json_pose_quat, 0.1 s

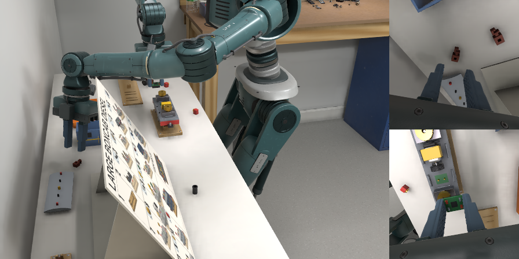R 347 97 971, 0 0 -100, 100 1 0, 27. L 594 321 912, 16 20 -97, -79 61 0, 32. Base. Camera 506 1295 1485, -20 -85 -49, -97 23 0
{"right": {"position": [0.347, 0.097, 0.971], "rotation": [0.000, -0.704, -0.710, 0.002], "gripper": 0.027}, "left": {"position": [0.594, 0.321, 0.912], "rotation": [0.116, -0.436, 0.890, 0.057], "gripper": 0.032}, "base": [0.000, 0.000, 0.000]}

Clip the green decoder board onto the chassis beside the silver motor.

{"right": {"position": [0.330, 0.120, 0.958], "rotation": [0.002, -0.704, -0.710, 0.001], "gripper": 0.000}}
